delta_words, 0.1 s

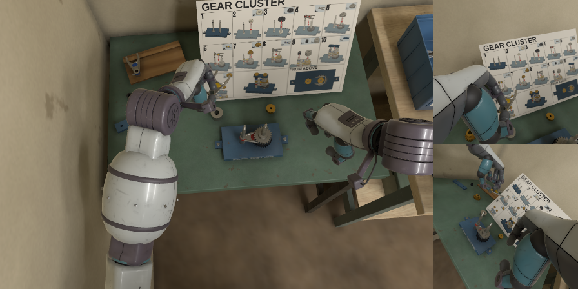R 238 790 278, 0 100 -1, -53 1 85, 20, tips 25 30 134, 26 86 135, 8 54 93. L -16 825 421, 44 89 7, 5 6 -100, 3, tips 24 -41 133, 27 -72 136, 9 -55 79. Camera 1849, -1 95 33, 100 1 0

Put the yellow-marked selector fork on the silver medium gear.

R right 0 open 1t500500500i500500500m500500500 L right 34 near 23 cw 15 tipright 1 close 3t502488495i502512493m500500500
